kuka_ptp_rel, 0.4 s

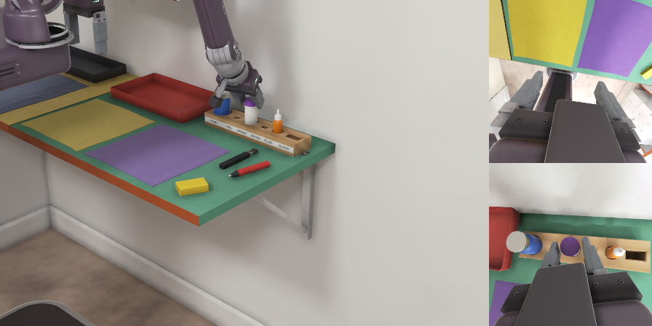R joints 22 55 33 77 -52 -29 19, 570 -301 95, 63 16 -76, 25 -97 0, 41. L joints -45 21 14 121 0 24 45, 285 -37 253, 0 0 -100, 0 -100 0, 94. Torso joints 811. Base. Camera -726 -1430 767, 67 59 -44, 66 -75 0

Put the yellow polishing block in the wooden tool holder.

R: PTP_REL {A1 1.00, A2 -16.20, A3 7.05, A4 10.47, A5 10.77, A6 3.59, A7 -10.51}
L: PTP_REL {A1 0.07, A2 0.04, A3 -0.01, A4 -0.04, A5 0.04, A6 0.02, A7 -0.11}
